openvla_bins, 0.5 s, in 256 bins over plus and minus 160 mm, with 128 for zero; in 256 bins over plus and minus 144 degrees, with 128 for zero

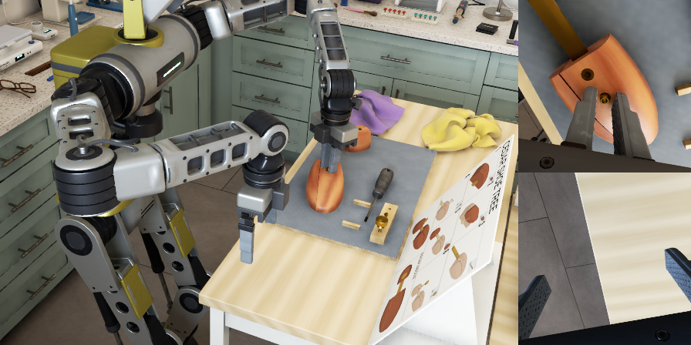R 0 112 1141, -4 84 55, 35 -50 79, 110. L 165 -17 1518, -5 84 54, 59 46 -66, 16. Base. Camera 876, 4 -84 -55

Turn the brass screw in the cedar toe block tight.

128 128 128 128 128 128 255 128 128 128 128 125 126 17 128 128 128
